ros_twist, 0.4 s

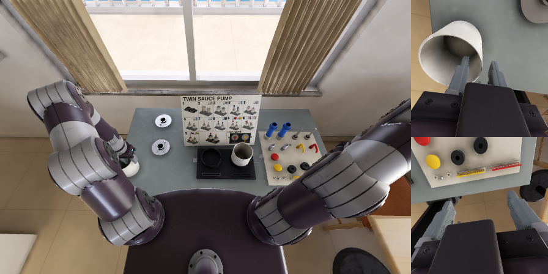R 275 -529 213, 0 0 -100, -1 -100 0, 94. L 343 376 102, -1 0 -100, 0 -100 0, 36. Base. Head 0 58. Camera 11 0 860, 53 0 -85, 0 -100 0

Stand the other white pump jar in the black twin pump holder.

right_twist: {linear: {x: 0.001, y: 0.001, z: 0.000}, angular: {x: 0.00, y: 0.00, z: 0.00}}
right_gripper: {position: 0.094}
left_twist: {linear: {x: 0.000, y: -0.001, z: -0.049}, angular: {x: 0.00, y: 0.00, z: 0.00}}
left_gripper: {position: 0.036}
cmd_vel: {linear: {x: 0.000, y: 0.000}, angular: {z: 0.000}}
head: {pan: 0.00, tilt: 0.00}
